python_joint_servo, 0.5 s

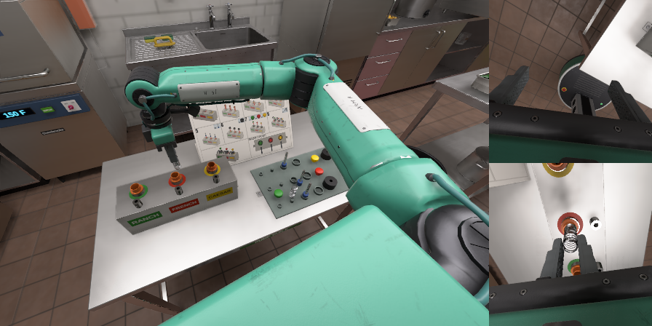R joints 92 22 -89 95 -89 91 -12, 577 -28 233, 1 0 -100, -100 8 -1, 20. L joints 95 78 -84 123 96 -98 60, 449 393 275, 0 0 -100, 26 -97 0, 110. Torso joints 668. Base. Head -27 48. Camera 125 -34 649, 59 -30 -75, -46 -89 0
right.servo_j([1.603, 0.378, -1.553, 1.666, -1.548, 1.596, -0.203])
right.gripper.move(0.020)
left.servo_j([1.651, 1.359, -1.467, 2.138, 1.683, -1.716, 1.050])
left.gripper.move(0.110)
torso.move(0.668)
base.move(0.000, 0.000, 0.000)
head.move(-0.474, 0.843)

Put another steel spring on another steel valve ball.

right.servo_j([1.582, 0.333, -1.565, 1.621, -1.573, 1.573, -0.203])
right.gripper.move(0.016)
head.move(-0.472, 0.843)
